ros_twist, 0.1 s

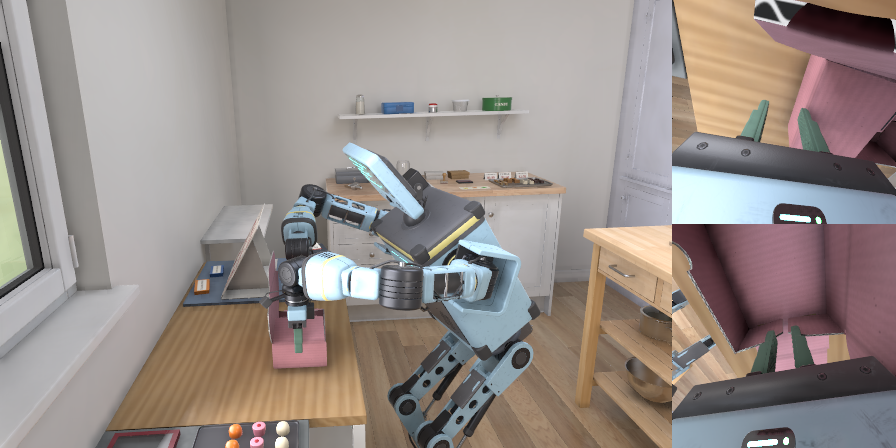R 490 -87 874, -2 1 -100, 96 -27 -2, 21. L 558 152 896, 1 2 -100, -26 -97 -2, 42. Base. Camera 821 1338 1567, -29 -92 -27, -95 31 -3

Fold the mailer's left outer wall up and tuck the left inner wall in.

right_twist: {linear: {x: 0.000, y: 0.000, z: 0.000}, angular: {x: 0.00, y: 0.00, z: 0.00}}
right_gripper: {position: 0.026}
left_twist: {linear: {x: 0.009, y: -0.005, z: 0.027}, angular: {x: 0.00, y: 0.00, z: 0.00}}
left_gripper: {position: 0.046}
cmd_vel: {linear: {x: 0.000, y: 0.000}, angular: {z: 0.00}}
